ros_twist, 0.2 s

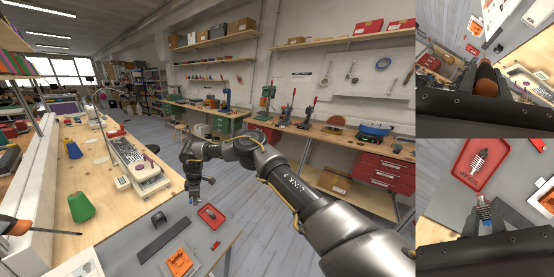R 625 -159 117, 0 -1 -100, -95 30 0, 21. L 429 261 431, 20 -55 -81, 75 62 -24, 31. Base. Camera 137 -34 673, 85 -33 -40, -36 -93 0

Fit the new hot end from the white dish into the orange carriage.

right_twist: {linear: {x: 0.000, y: 0.000, z: 0.000}, angular: {x: 0.00, y: 0.00, z: 0.00}}
right_gripper: {position: 0.000}
left_twist: {linear: {x: 0.000, y: 0.000, z: 0.000}, angular: {x: 0.00, y: 0.00, z: 0.00}}
left_gripper: {position: 0.000}
cmd_vel: {linear: {x: 0.000, y: 0.000}, angular: {z: 0.00}}
